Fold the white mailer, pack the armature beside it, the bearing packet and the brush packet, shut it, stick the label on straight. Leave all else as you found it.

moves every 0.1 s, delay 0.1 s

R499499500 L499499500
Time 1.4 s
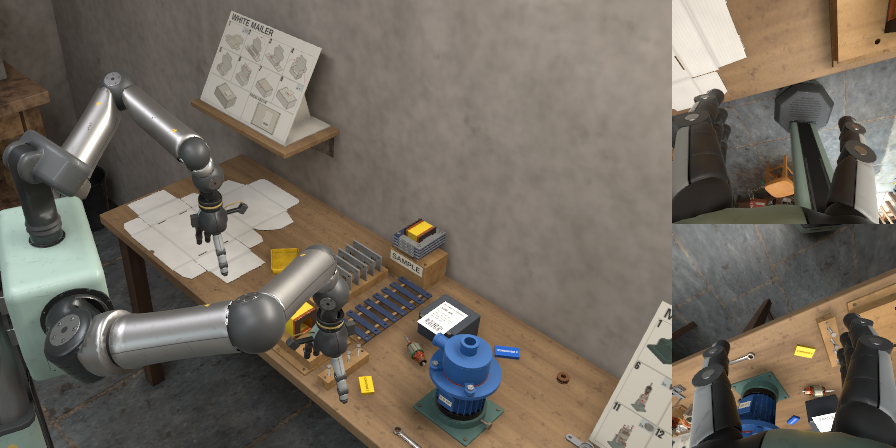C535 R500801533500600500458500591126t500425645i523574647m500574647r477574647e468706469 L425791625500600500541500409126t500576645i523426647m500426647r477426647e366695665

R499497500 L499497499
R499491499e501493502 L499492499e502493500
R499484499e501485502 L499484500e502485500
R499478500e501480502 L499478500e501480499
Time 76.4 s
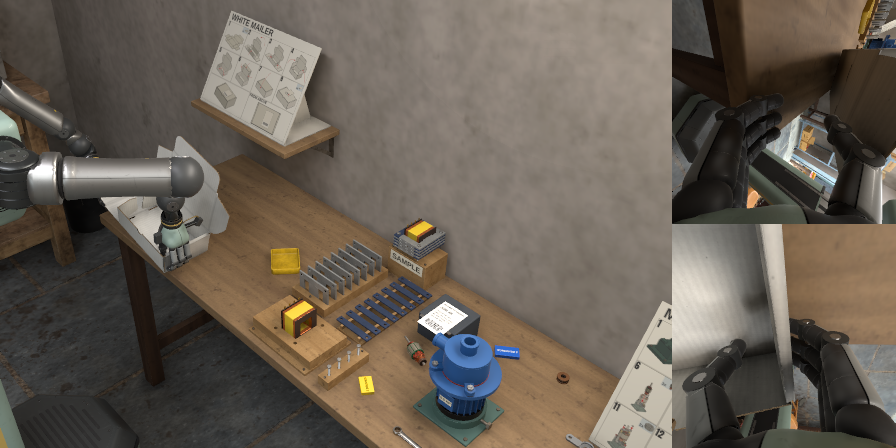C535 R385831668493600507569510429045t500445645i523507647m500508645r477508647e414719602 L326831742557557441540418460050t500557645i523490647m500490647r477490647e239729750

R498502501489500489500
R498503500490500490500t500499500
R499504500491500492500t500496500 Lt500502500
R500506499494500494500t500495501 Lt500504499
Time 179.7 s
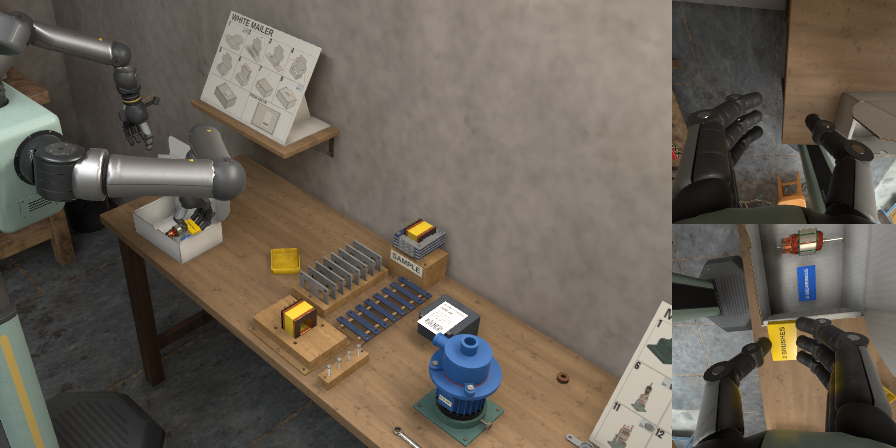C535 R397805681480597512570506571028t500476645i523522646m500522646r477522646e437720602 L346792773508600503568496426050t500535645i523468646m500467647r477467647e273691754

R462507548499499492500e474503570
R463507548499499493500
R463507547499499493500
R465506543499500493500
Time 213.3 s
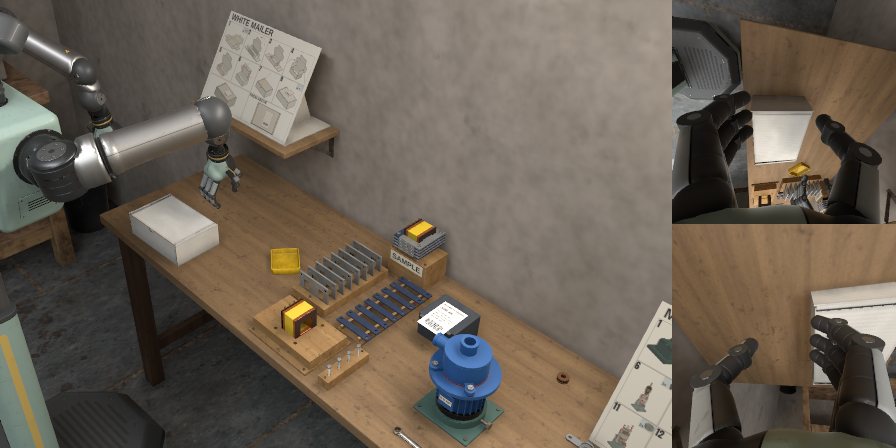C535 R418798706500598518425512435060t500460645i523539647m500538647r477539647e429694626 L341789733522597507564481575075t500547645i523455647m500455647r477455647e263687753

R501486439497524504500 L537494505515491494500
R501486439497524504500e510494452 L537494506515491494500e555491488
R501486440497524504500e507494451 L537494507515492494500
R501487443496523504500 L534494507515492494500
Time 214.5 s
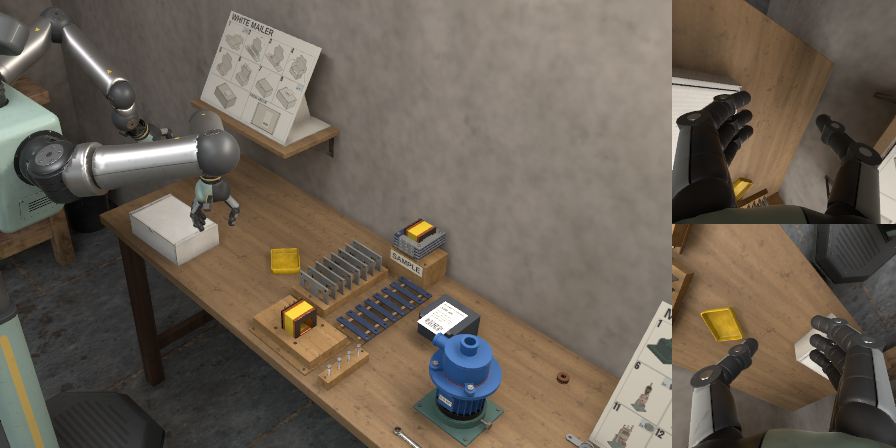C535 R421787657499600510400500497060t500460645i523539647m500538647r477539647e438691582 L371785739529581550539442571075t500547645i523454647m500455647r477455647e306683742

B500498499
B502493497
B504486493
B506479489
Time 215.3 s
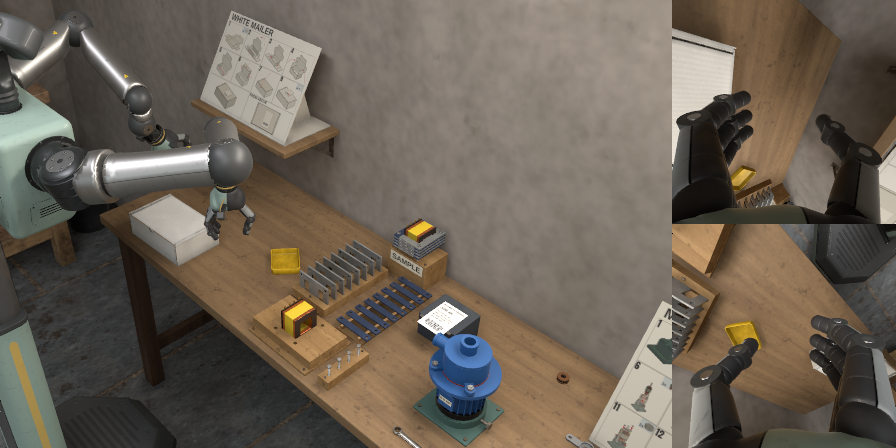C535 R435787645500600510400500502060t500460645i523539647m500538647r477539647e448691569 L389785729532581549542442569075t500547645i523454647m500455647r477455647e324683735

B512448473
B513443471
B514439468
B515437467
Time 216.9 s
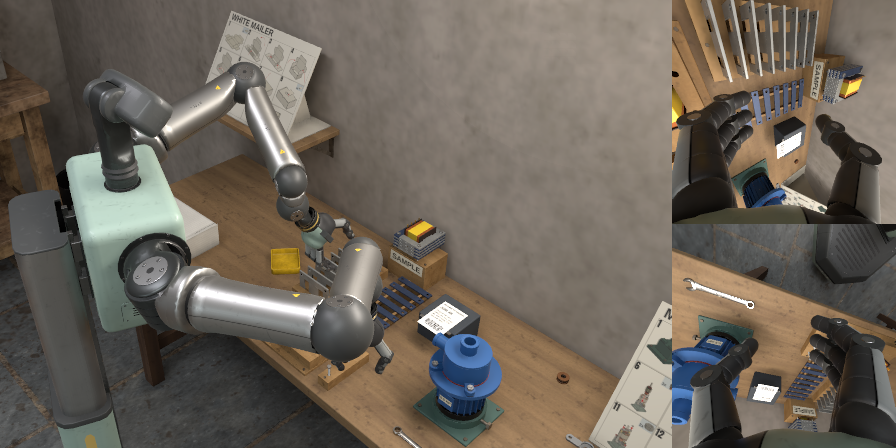C535 R519787524503599509408500538060t500460645i523539647m500538647r477539647e503691450 L507785619547581534565442549075t500547645i523454647m500455647r477455647e448683649

B507471485
B505477488
B504484491
B502492496
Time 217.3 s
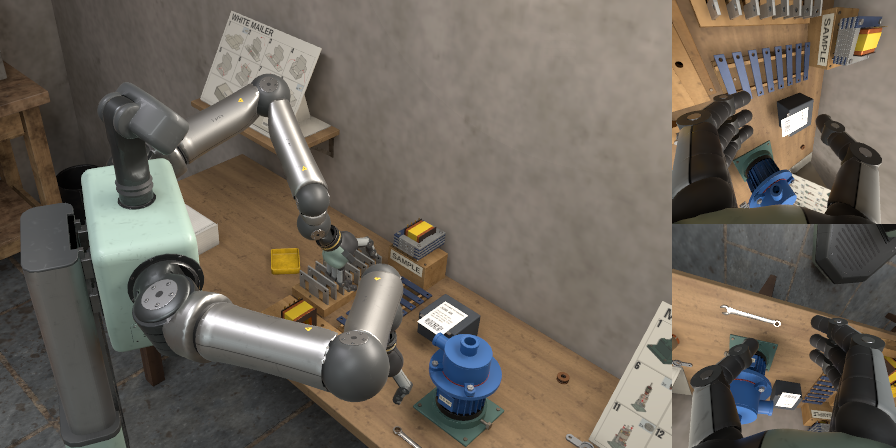C535 R526787506504600509410499543060t500460645i523539647m500538647r477539647e507691432 L519785601549581532567442546075t500547645i523454647m500455647r477455647e462683635

hold
hold
hold
hold
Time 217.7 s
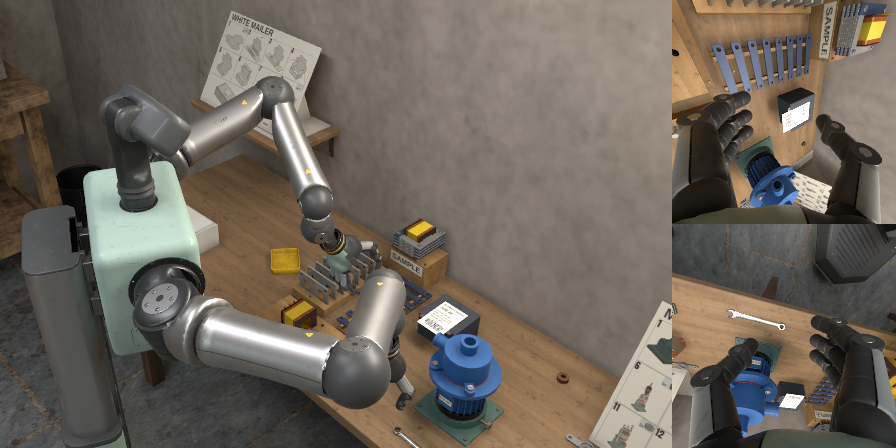C535 R527787504504600509410500543060t500460645i523539647m500538647r477539647e507691430 L520785599549581531567442545075t500547645i523454647m500455647r477455647e464683633

hold
hold
hold
hold
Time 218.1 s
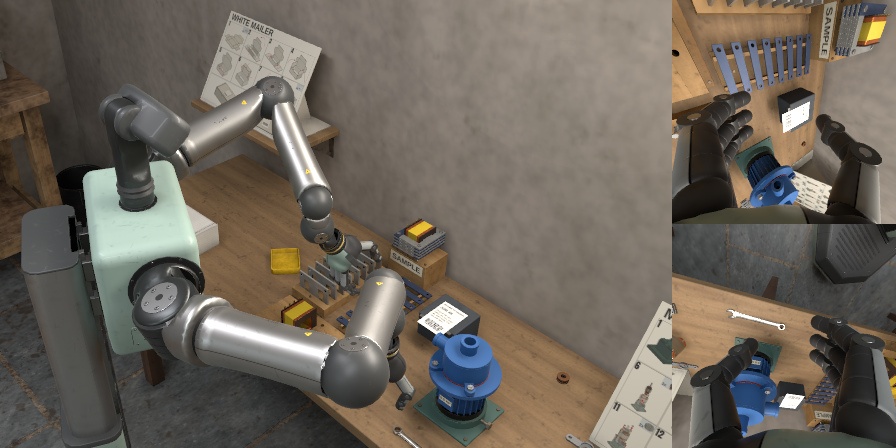C535 R527787504504600509410500544060t500460645i523539647m500538647r477539647e507691430 L521785599549581531567442545075t500547645i523454647m500455647r477455647e464683632

hold
L506506495501499498500t500497500i500503500m500503500r500503500
L514514489503497496500t500494500i500507500m500506500r500506500
L521521485505496495500t500490500i500510500m500510500r500509500
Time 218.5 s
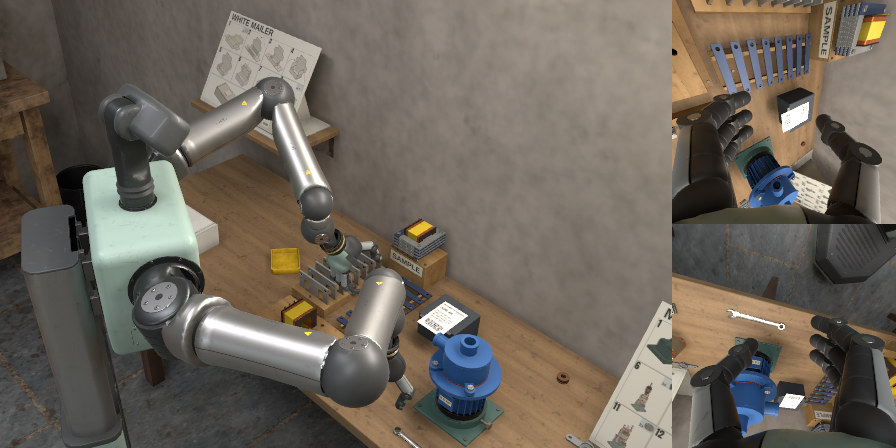C535 R527787504504600509410500544060t500460645i523539647m500538647r477539647e507691430 L522786598550580532566441545074t500547645i523455647m500455647r477455647e465684631

L525524483506496494500t500489500i500512500m500511500r500511500
L527524482506496494500t500489500i500512500m500512500r500512500
L528524482505496493500t500489500i500512500m500512500r500512500
L528524483505496493500t500490500i500505500m500506500r500506500
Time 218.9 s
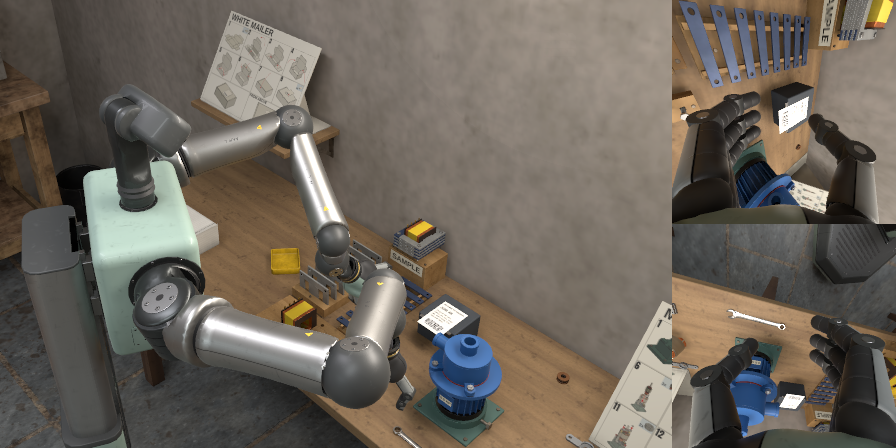C535 R527787504504600509410500544060t500460645i523539647m500538647r477539647e507691430 L533796591553574541559432544053t500537645i523467647m500466647r477466647e476695614

L529524483506496493500t500494500i500505500m500505500r500506500
L529524483506496492500t500498499i500501499m500502499r500502499
L527523483505497492500t500494498i500505499m500505499r500505499
L524520486504497494500t500498500i500501500m500501500r500501500e499538468
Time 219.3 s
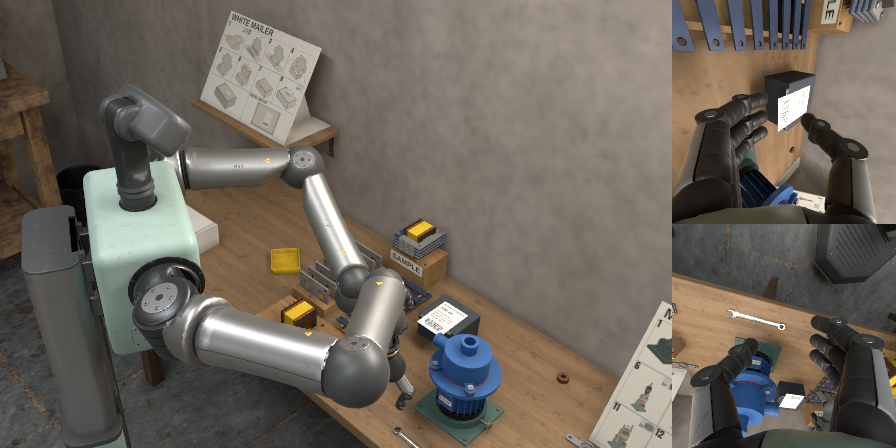C535 R527787504504600509410500544060t500460645i523539647m500538647r477539647e507691430 L546807584557564551549423542037t500529645i523474647m500474647r477474647e482710595

L519515489503498495500e496536477
L509508496502499497500m500499500
hold
hold
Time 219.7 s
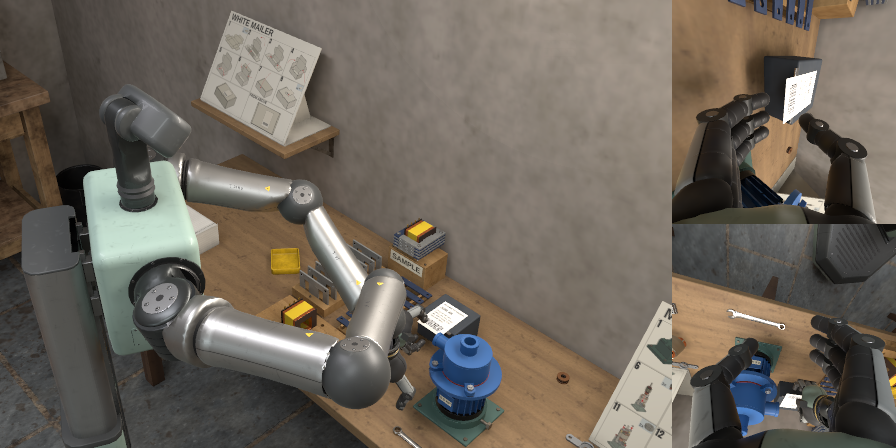C535 R527787504504600509410500544060t500460645i523539647m500538647r477539647e507691430 L555814579559558556542418540034t500527645i523475647m500475647r477475647e481723584

hold
L499499500
hold
L501502503
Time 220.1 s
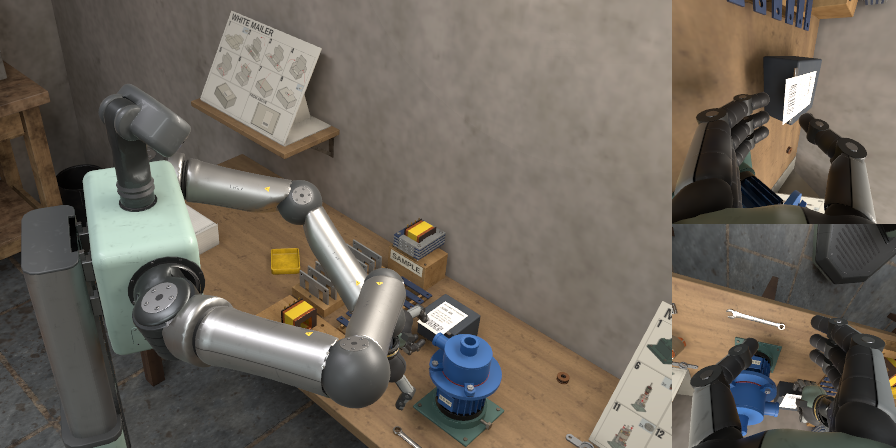C535 R527787504504600509410500543060t500460645i523539647m500538647r477539647e507691430 L555814579560557556542418539034t500527645i523475647m500475646r477475647e481723584

L505506507e498511506
L508509511e497516509
L509510514e497515509
L510507512e497512508
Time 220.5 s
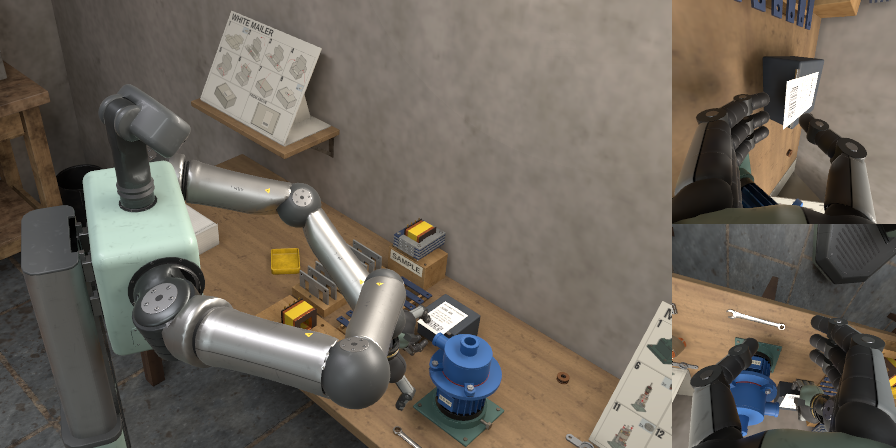C535 R527787503504600509410500544060t500460645i523539647m500538647r477539647e507691430 L557816581559557556542418539034t500527645i523475647m500475646r477475647e480726586

L509503510e498507506
L505500507e499504503
hold
L499499501
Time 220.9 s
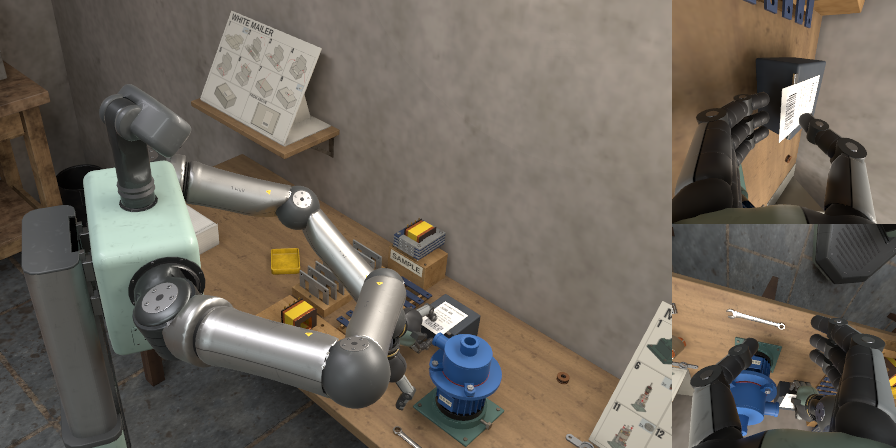C535 R527787504504600509410500544060t500460645i523539647m500538647r477539647e507691430 L561819586559557557542418539034t500527645i523475647m500475646r477475647e479730589

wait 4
L498499501
hold
L498499501
L498499501
hold
Lt500498500i500502500m500501500r500503500
Lt500494500i500505500m500505500r500506500
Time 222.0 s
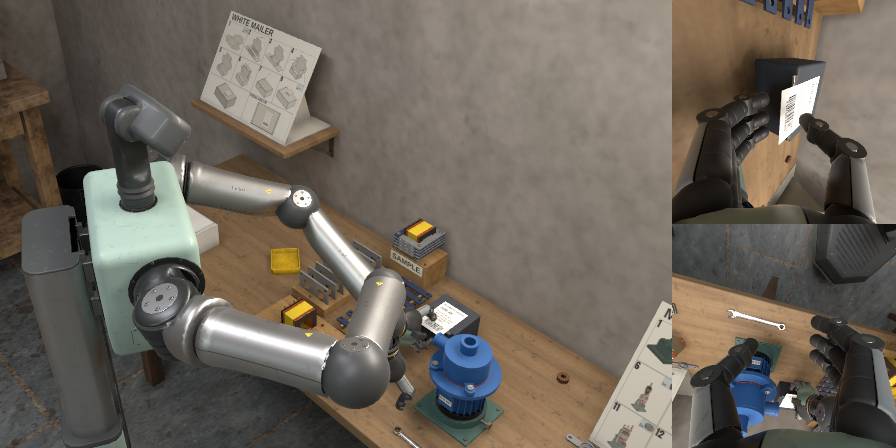C535 R527787504504600509410500544060t500460645i523539647m500538647r477539647e507691430 L561819586560557556542418539034t500527645i523475647m500475646r477475647e479730590

Li500505500
Lt500494500i500505500m500505500r500506500
Lt500494500i500505500m500505500r500506500
Lt500494500i500505500m500505500r500506500
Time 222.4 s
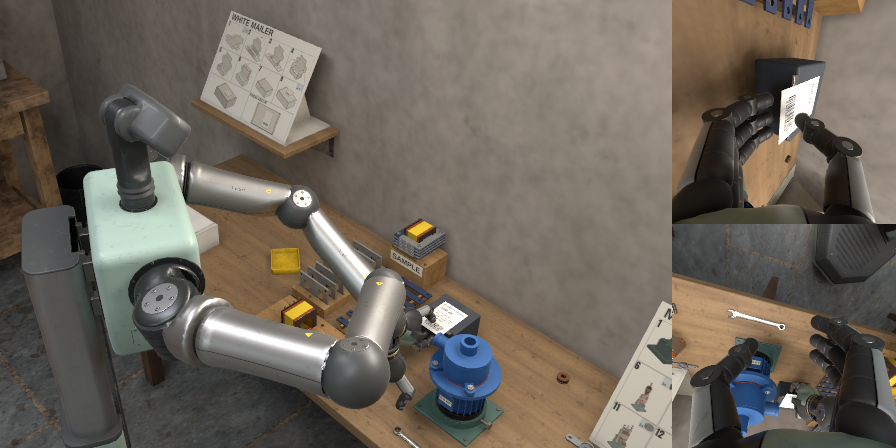C535 R527787504504600509410500544060t500460645i523539647m500538647r477539647e507691430 L561819586559557556542418539024t500521645i523480647m500480646r477481647e479730590

Lt500494500i500505500m500505500r500506500
Lt500494500i500505500m500505500r500506500
Lt500494500i500505500m500505500r500506500
Lt500494500i500505500m500505500r500506500
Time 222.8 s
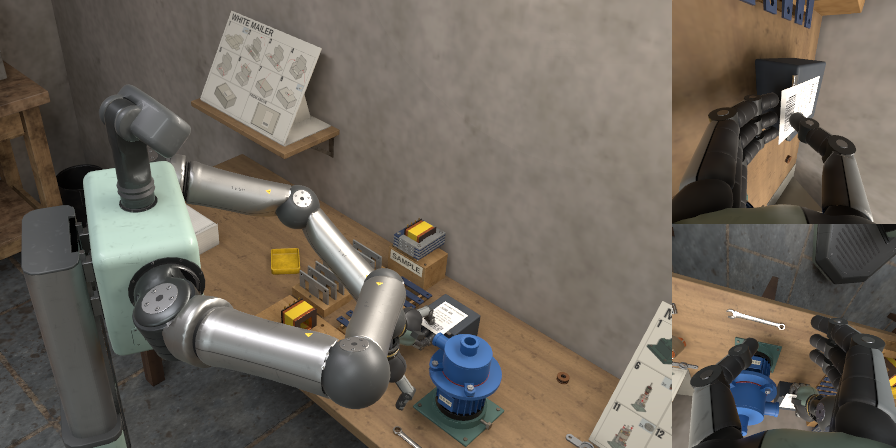C535 R527787504504600509410500544060t500460645i523539647m500538647r477539647e507691430 L561819586560557556542418539012t500515645i523486647m500485647r477488647e479730590

Lt500494500i500505500m500505500r500506500
Lt500494500i500505500m500505500r500506499
Lt500495500i500505500m500505500
Lt500499500i500506500m500505500
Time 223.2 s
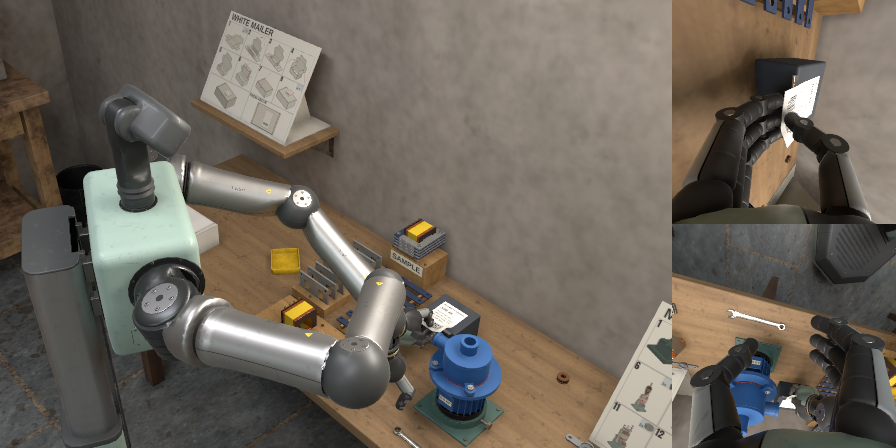C535 R527787504504600509410500544060t500460645i523539647m500538647r477539647e507691430 L561819586560557556542418539001t500509645i523491647m500490647r477494647e479730590

Lt500497498i500501499m500501499
Lt500494497i500501499m500503498r500503499
Lt500491495i500501498m500504497r500504498
Li500502499
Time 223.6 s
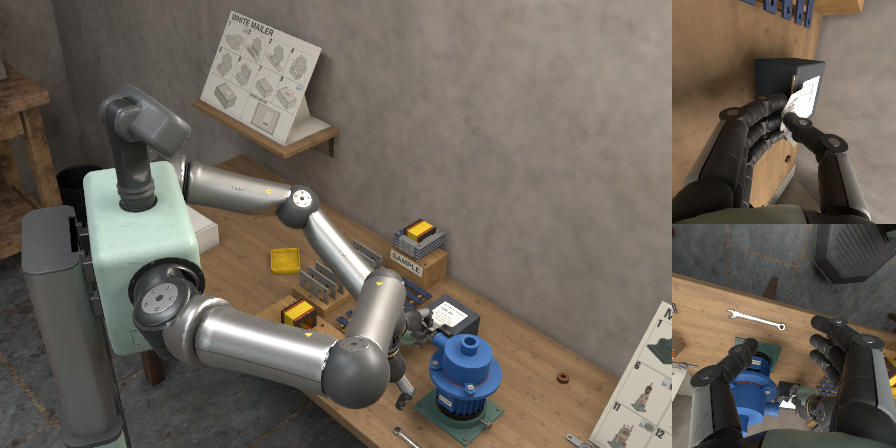C535 R527787504504600509410500544060t500460645i523539647m500538647r477539647e507691430 L562819586560557556542418539000t500508645i523494646m500491647r477496646e479730590

Lm500506498
Lt500493497
Lt500495499r500501500
Lt500497499i500499500r500500501
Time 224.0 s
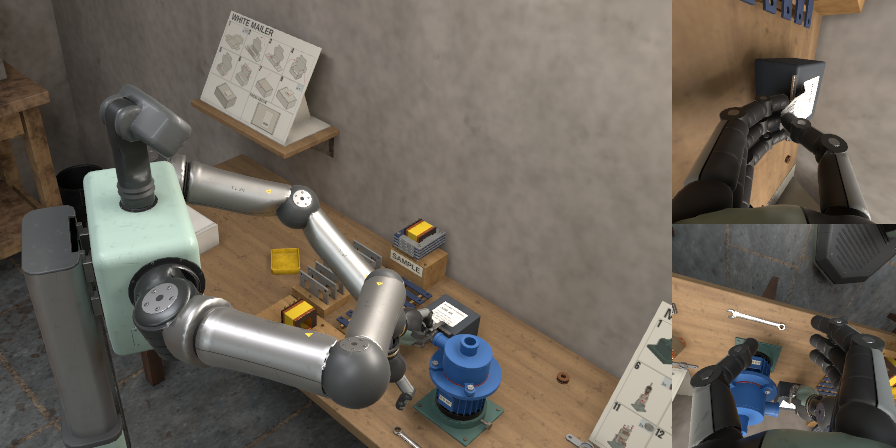C535 R527787504504600509410500544060t500460645i523539647m500538647r477539647e507691430 L562819586560557556542418539000t500505644i523496645m500490647r477498645e479730590

L497498500
L494496498
L491492494t500496498r500501499e499502503
L487489490t500494498i500501500m500506497e499502506
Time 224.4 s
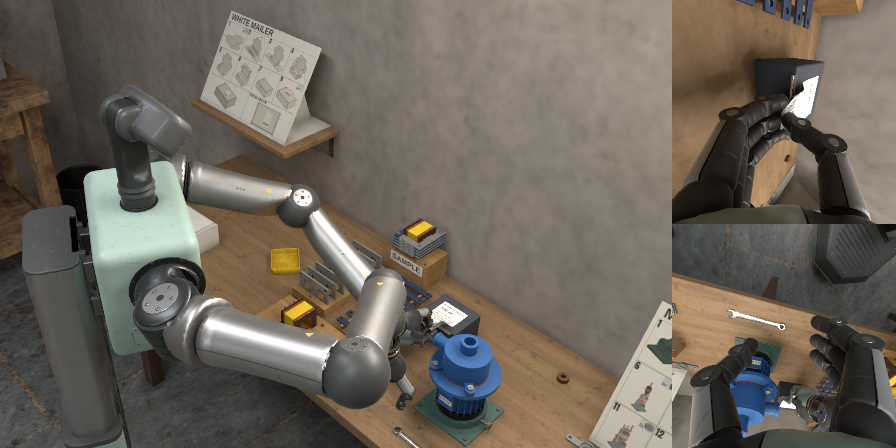C535 R527787504504600509410500544060t500460645i523539647m500538647r477539647e507691430 L561818586560557556541418539000t500506644i523495645m500491647r477498646e479729590

L486486489499500500500t500495498m500505497e500499504
L484484488499500501500r500499500
L482480485498499502500t500497499i500499500
L481477483497499503500i500499500e503487497
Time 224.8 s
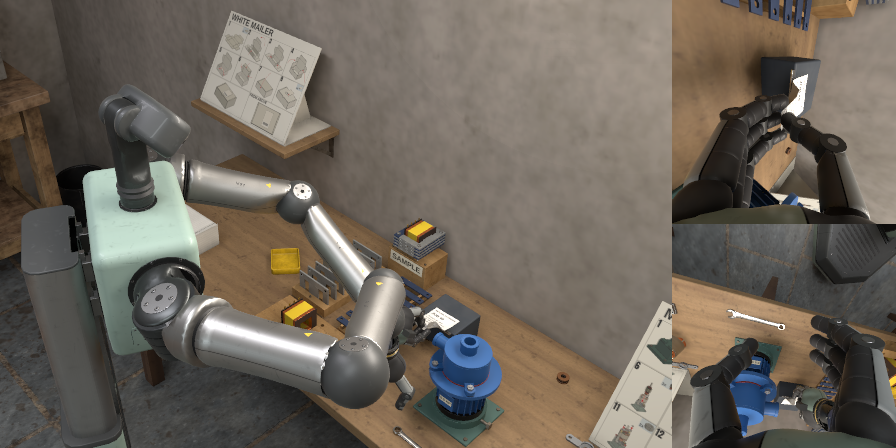C535 R527787504504600509410500544060t500460645i523539647m500538647r477539647e507691430 L554812580559559555543419541000t500505644i523496645m500491647r477498645e479728593

L482474483497500503500t500496498i500501500m500507497r500501500e507466489
L482468484497500503500e508447481
L481462488497499504500t500495498e505442483
L480460496497498504500m500508497r500502500e500445492
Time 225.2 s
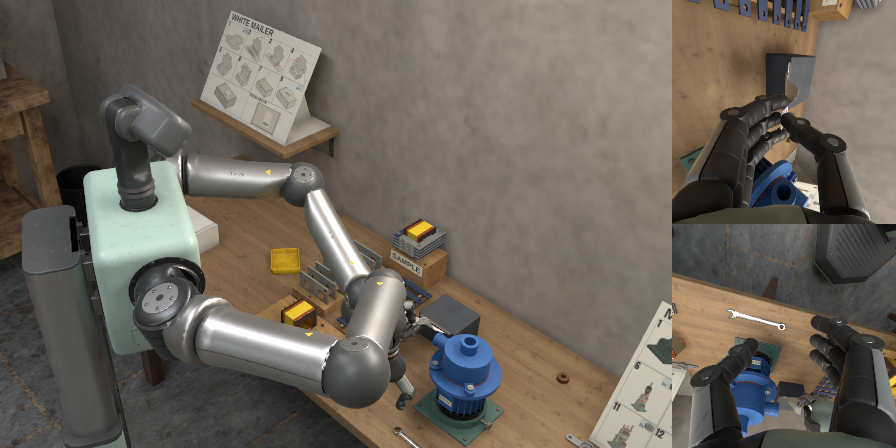C535 R527787504504600509410500544060t500460645i523539647m500538647r477539647e507691430 L547800572557564552546423544000t500505644i523496645m500491647r477498646e482714589

L481461506497499504500e496446501
L482463513e492447505
L484468515498499502500t500495498r500501499e490454505
L490481510499499502500e493473503
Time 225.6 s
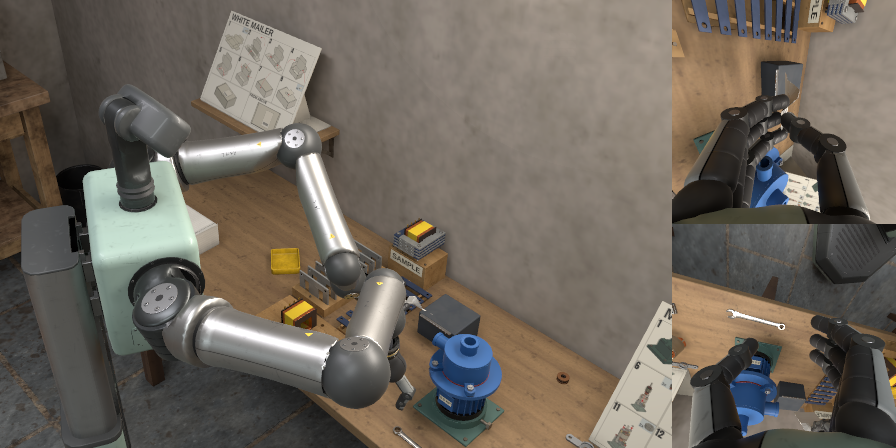C535 R527787504504600509410500543060t500460645i523539647m500538647r477539647e507691430 L539784574554568550549427547000t500505644i523497645m500491647r477499646e480690589

L496493503
hold
hold
Li500501500m500509496
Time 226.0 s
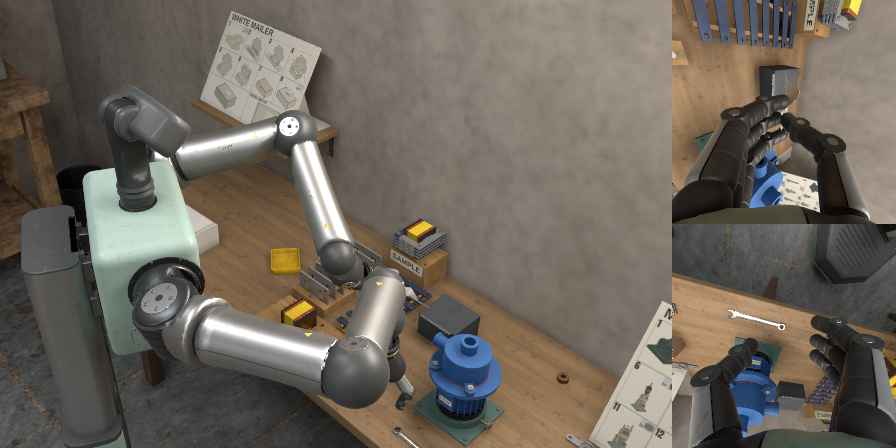C535 R527787504504600509410500543060t500460645i523539647m500538647r477539647e507691430 L538781575552569550550428548000t500505644i523497645m500491647r477499645e478683590

hold
B500502501
B498507503
B496514507
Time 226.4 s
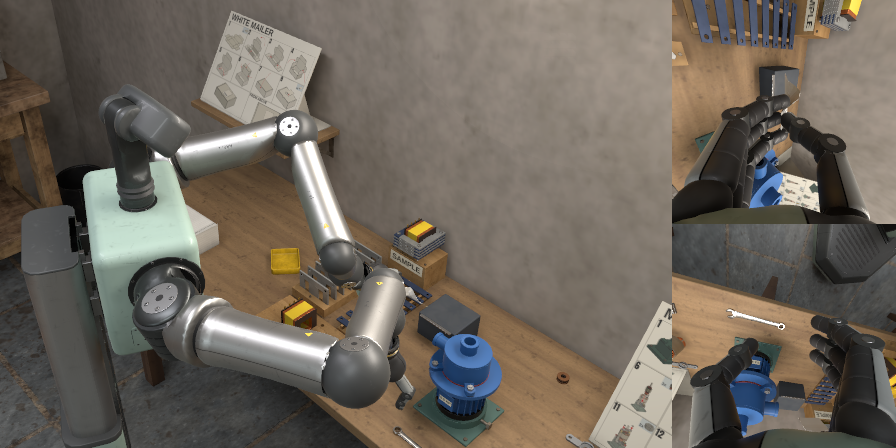C535 R527787504504600509410500543060t500460645i523539647m500538647r477539647e507691430 L537781576552569550550428548000t500505644i523497645m500491647r477499645e478683590

B493521511
B491529515
B489536518
B487542521
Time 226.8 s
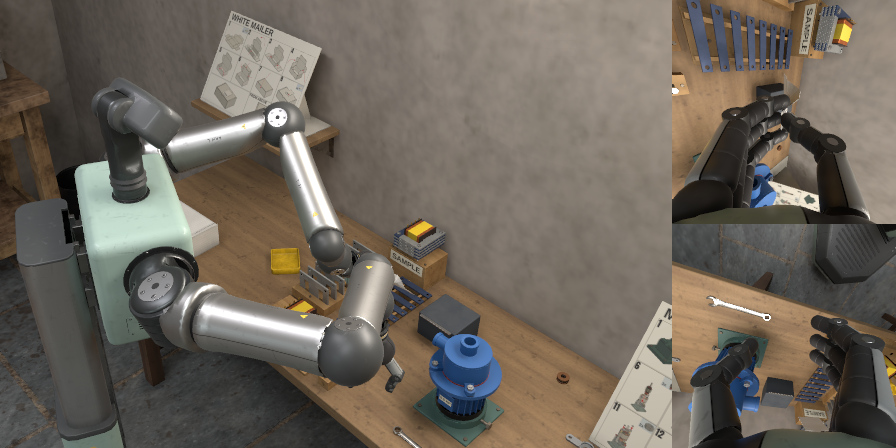C535 R521787518504600509408500540060t500460645i523539647m500538647r477539647e505691442 L529781590550569552548428550000t500505644i523497645m500491647r477499645e470683600

B485547524
B484551526
B482556529
B481560531
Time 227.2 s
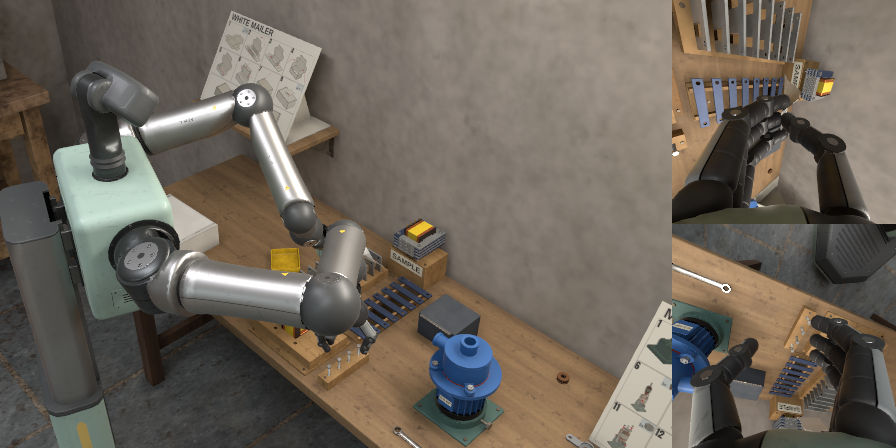C535 R507787545503600509406500533060t500460645i523539647m500538647r477539647e497691466 L510781618546569555544428553000t500505644i523497645m500491647r477499645e452683622

Lm500510496r500499501 B479564533
B478566534
B478566534
B479566534
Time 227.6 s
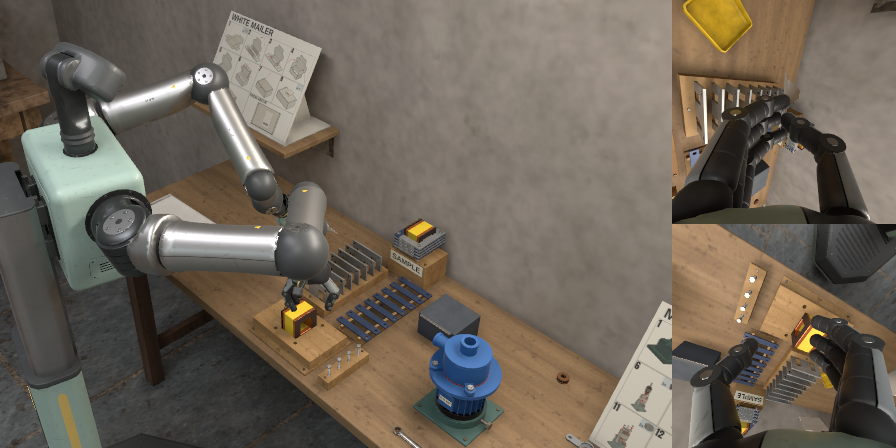C535 R486787580502600509403500523060t500460645i523539647m500538647r477539647e484691499 L481781653540569560539428558000t500505644i523497645m500491647r477499646e424683650

B479567535
Lr500501499 B479565534
B479563532
B480561531
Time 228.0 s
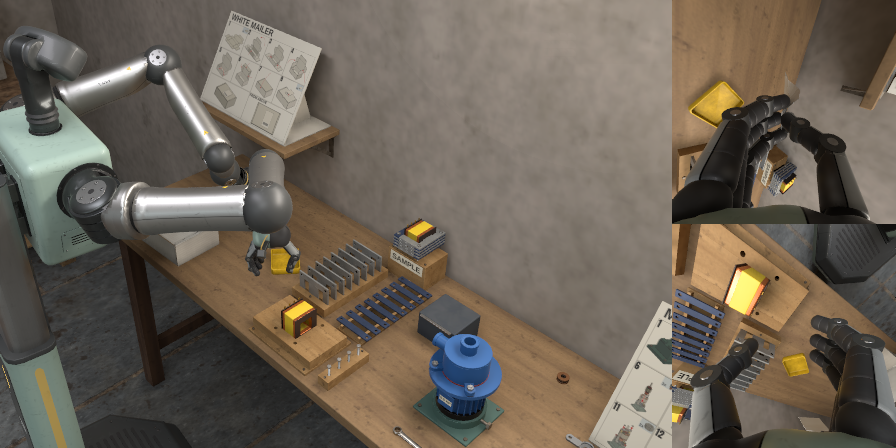C535 R461787613501600510401500513060t500460645i523539647m500538647r477539647e468691532 L448781684534569564533428561000t500505644i523497645m500491647r477499646e391683676

B482558530
B483554528
B484549525
B486543522
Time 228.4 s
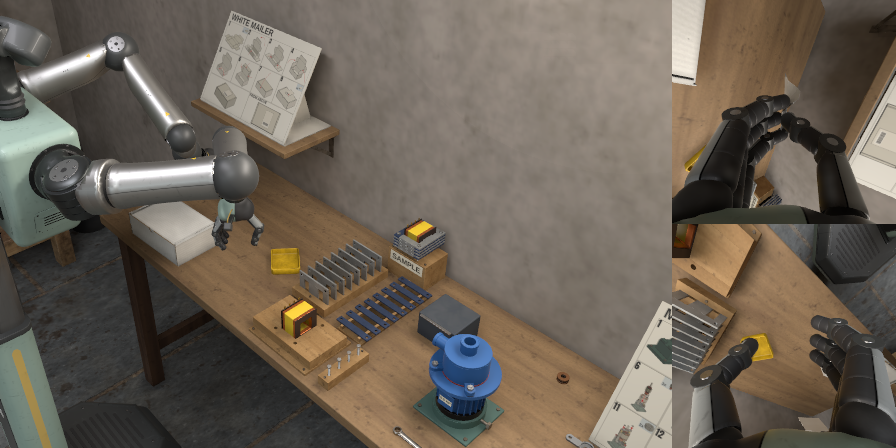C535 R436787639500600510400500504060t500460645i523539647m500538647r477539647e450691560 L417781709528569566527428564000t500505644i523497645m500491647r477499645e361683696

B489537519
Lr500499501 B491530516
B493523512
B495516508
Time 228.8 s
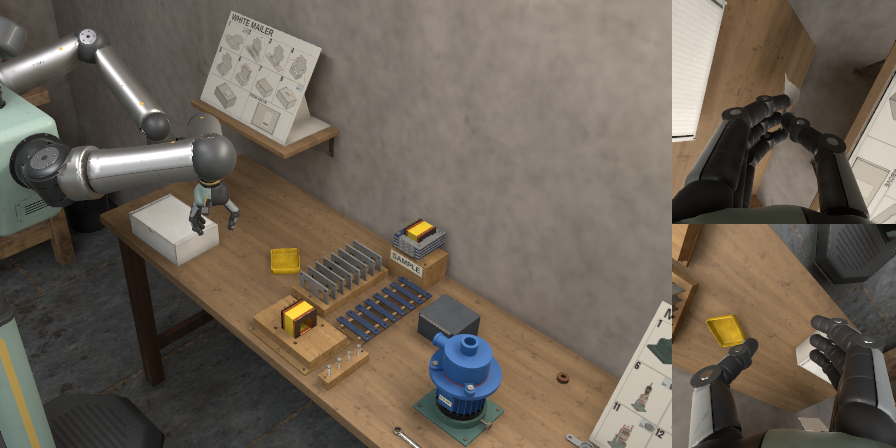C535 R420787654500600510400500498060t500460645i523539647m500538647r477539647e437691577 L397781723525569568523428565000t500505644i523497645m500491647r477499646e340683707

B497509505
hold
hold
hold
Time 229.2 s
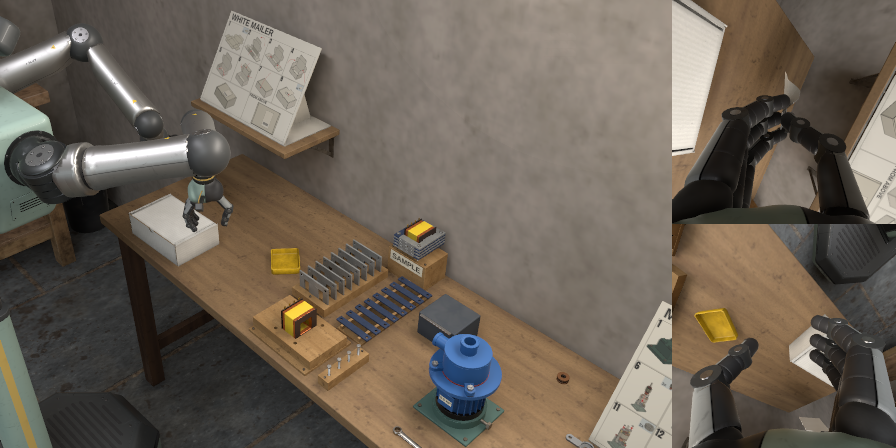C535 R417787657500600510400500497060t500460645i523539647m500538647r477539647e433691582 L393781725524569568522428566000t500505644i523497645m500491647r477498646e334683710

hold
hold
Lt500496499r500501500
hold
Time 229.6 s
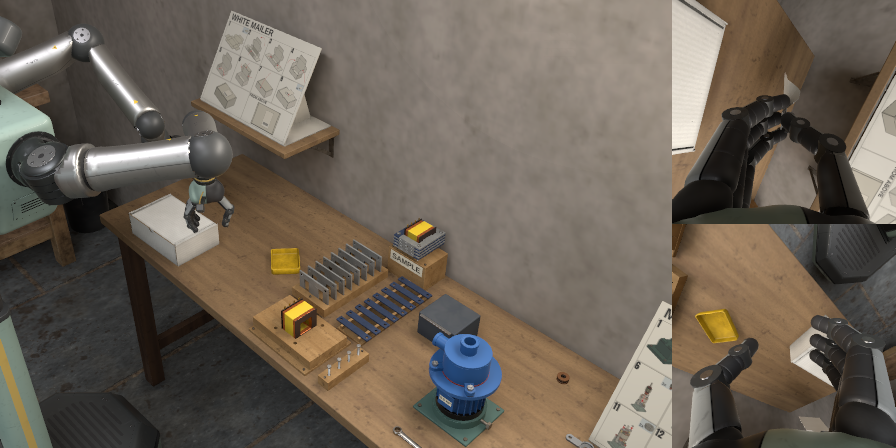C535 R417787656499600510400500497060t500460645i523539647m500538647r477539647e433691582 L393781725523569568523428565000t500505644i523497645m500491647r477498646e334683710

hold
hold
R498504507499505499500t500497500i500503500m500503500r500503500 L496502494499503500500e500496497
R497509515498511499500t500493500i500506500m500507500r500506500 L493505489499506501500e499494498
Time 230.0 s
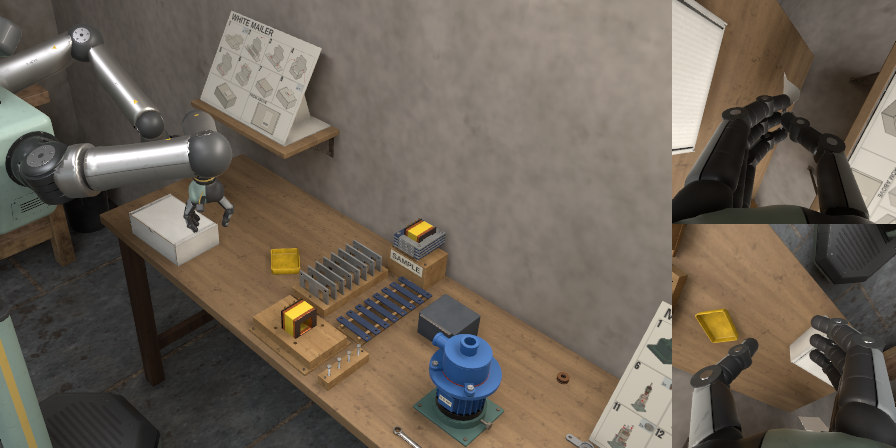C535 R417787657500600510400500498061t500460645i523539647m500538647r477539647e433691582 L393781725524569568523428565000t500505645i523497645m500491647r477499646e334683710

R496512522498515499500t500490500i500510500m500510500r500510500 L492507486498508501500
R496514526497518498500t500488500i500511500m500512500r500511500 L491509483498509501500
R496516526497519498500t500487500i500512500m500512500r500512500 L490510481498510501500
R497517527497520498500t500487500i500512500m500512500r500512500 L490510480497511502500t500495498i500501499m500511495
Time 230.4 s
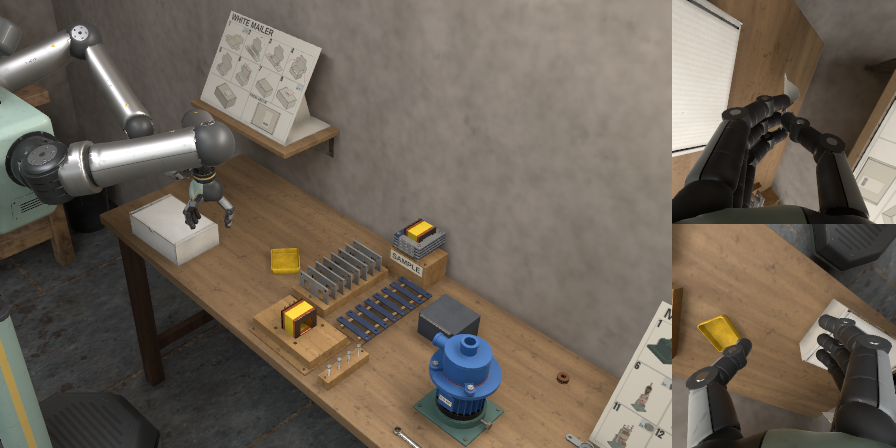C535 R416793666503600505403502522081t500451645i523549647m500549647r477549647e433693596 L390785718531571563532430564000t500505645i523497645m500491647r477499646e334681710

R497517527497520499500t500486499i500512499m500512499r500512499 L491509479497511502500
R497517527497520499500i500509499r500509499 L490509479498511501500
R497516526497520498500 L491509481498511501500
R496515526498519498500t500497500m500502500 L491509482497511502500
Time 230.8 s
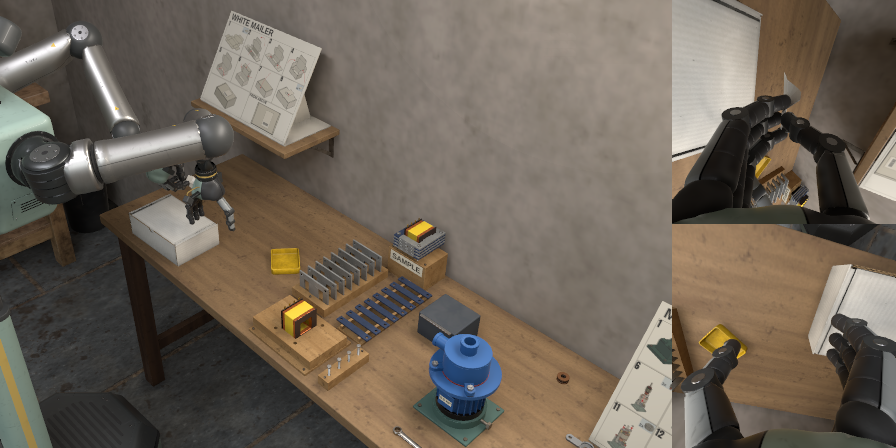C535 R415800677505600499412505547105t500438645i523561647m500561647r477561647e430698613 L387789710538574555543433560000t500505645i523498644m500491647r477499646e333682711

R496513522498516498500 L492508484497509501500
R497510517498512498500e488507527 L493506487498507501500
R498505509499507499500 L496503492
R499501502 L498501497500501500500
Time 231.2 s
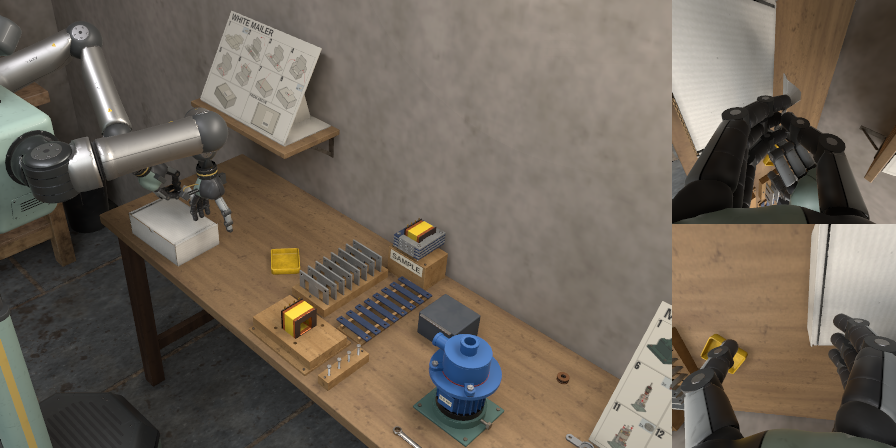C535 R414807687507600493427509568110t500435645i523563646m500563646r477563647e425703627 L384793702544577546553436556000t500505645i523498644m500491647r477499646e332682713

hold
hold
hold
hold
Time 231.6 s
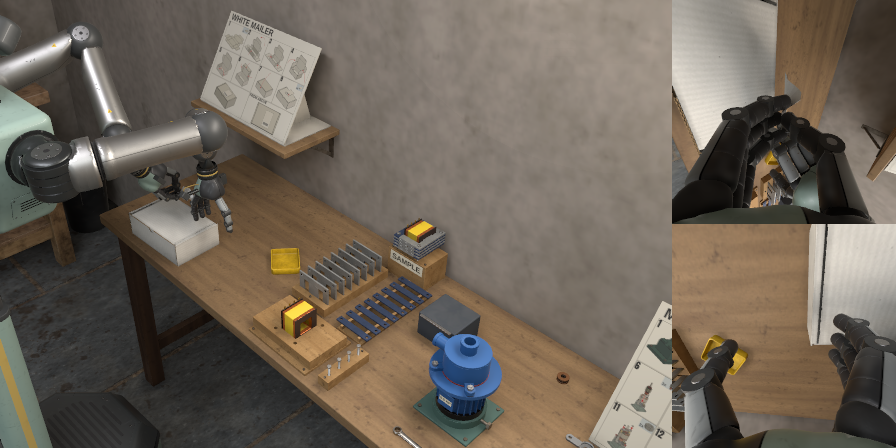C535 R414807687506600494428509569110t500435645i523563646m500563646r477563647e425703628 L385793702544577546553436555000t500505645i523498644m500491647r477499646e332683713

R498499501 L498499501
R498499502
hold
hold
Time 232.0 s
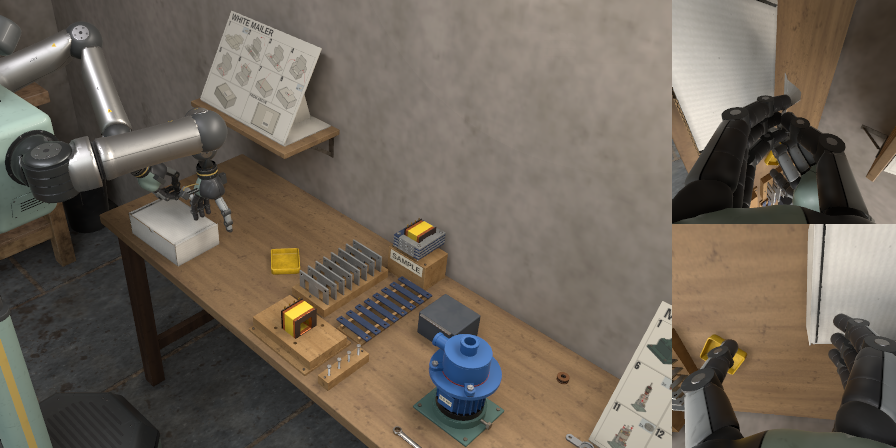C535 R414807688506600494428509569110t500435645i523563646m500563646r477563647e424703628 L384793702544577546553436556000t500505645i523498644m500491647r477499646e332683713

hold
L495504497
L491509493
L489512491e507509492
L488513491
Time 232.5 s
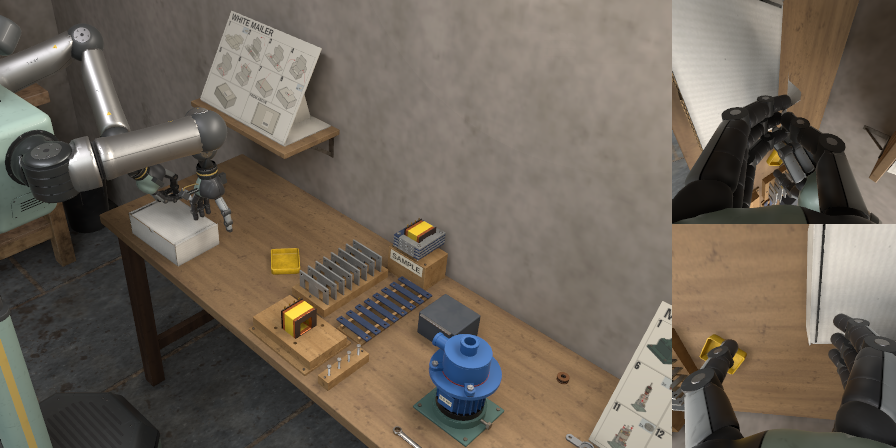C535 R414807688506600494428509569110t500435645i523563646m500563646r477563647e424703628 L383795701544577546553436556000t500505645i523498644m500491647r477499646e333684712

L488514490
L488514491499500501500
L490513492498500502500
L492513493498500502500
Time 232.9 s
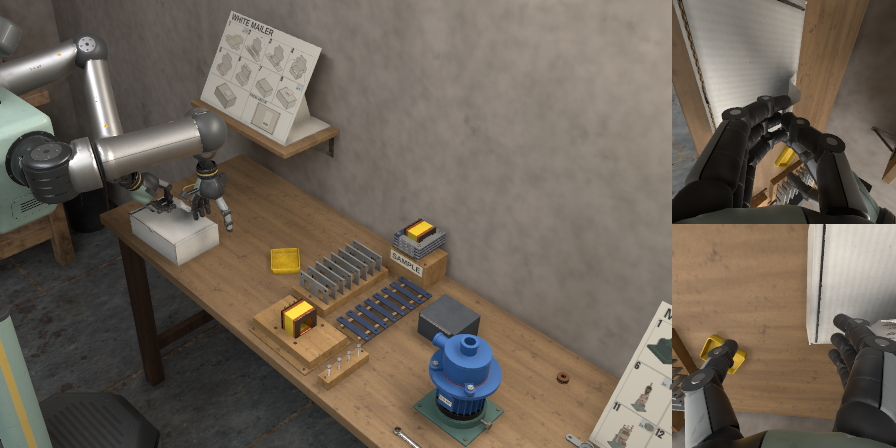C535 R414807688506600494428509569110t500435645i523563646m500563646r477563647e424703628 L378802697544577546553436556000t500505645i523498644m500491647r477499646e337689709

L493513495498500502500e499516508
L494513496497500502500e496521514
L495512497498500502500e496518512
L496510498498500502500e498511506
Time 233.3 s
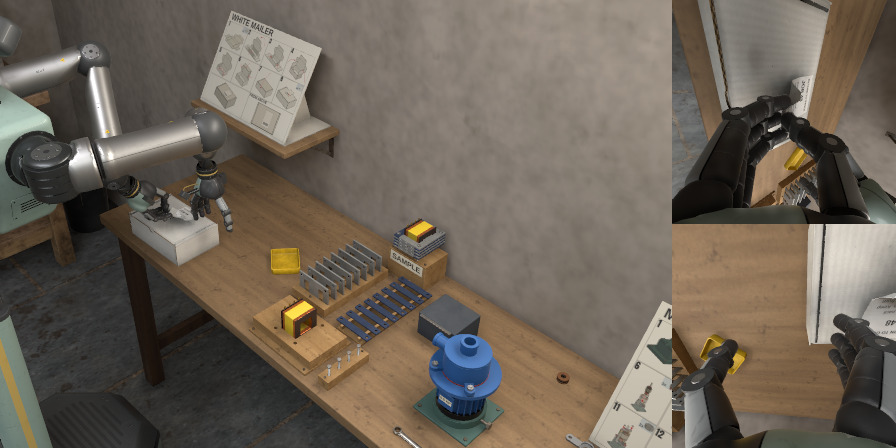C535 R414807688506600494428509569110t500435645i523563646m500563646r477563647e424703628 L376808694541580543555440558000t500505645i523498644m500491647r477499646e336696712

L498505498
L498501499
hold
hold
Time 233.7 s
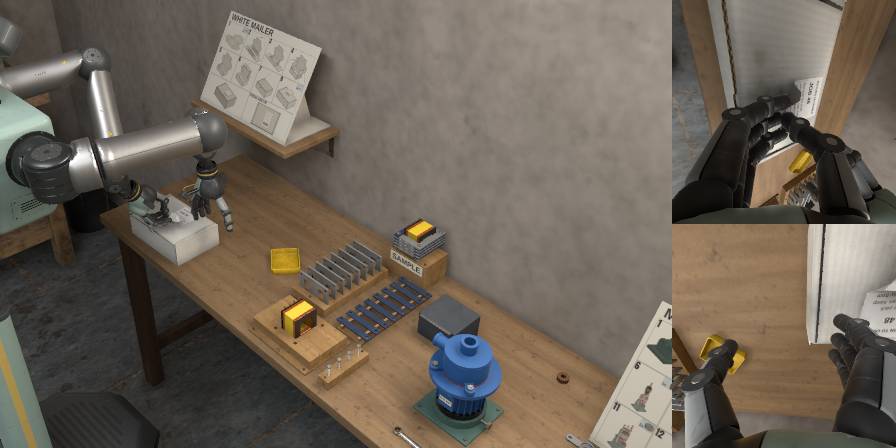C535 R414807688506600494428509569110t500435645i523563646m500563646r477563647e424703628 L375811693540582542556442559000t500505645i523498644m500491647r477499646e336698713

hold
hold
hold
L499499499
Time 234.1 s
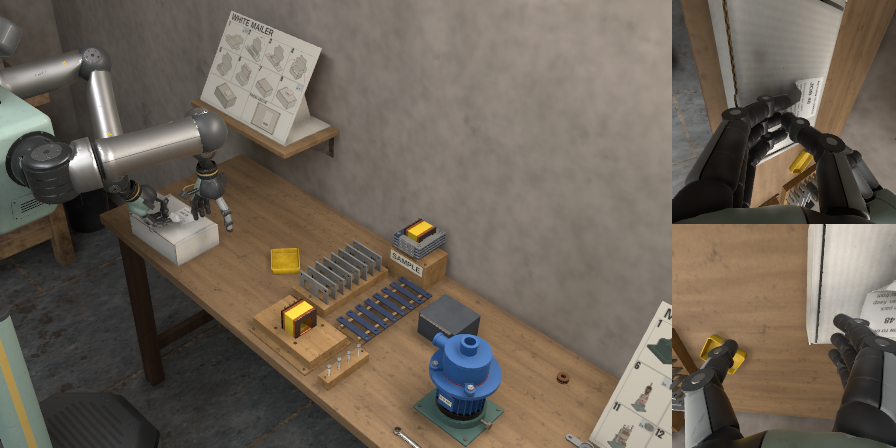C535 R414807688506600494428509569110t500435645i523563646m500563646r477563647e424703628 L375811693540582542556442559000t500505645i523498644m500491647r477499646e336698713

hold
hold
R494501504 L498499498
R489503509 L497499497
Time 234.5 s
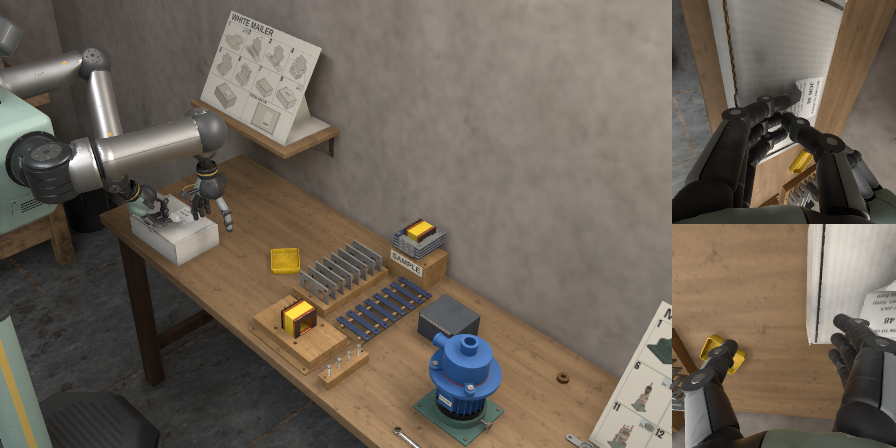C535 R414807688506600494428509569110t500435645i523563646m500563646r477563647e424703628 L375811693540582542556442559000t500505645i523498644m500491647r477499646e336698713

R485505513 L497499497
R484506514 L496499497
R485506513 L496499497
R488505510 L497499497
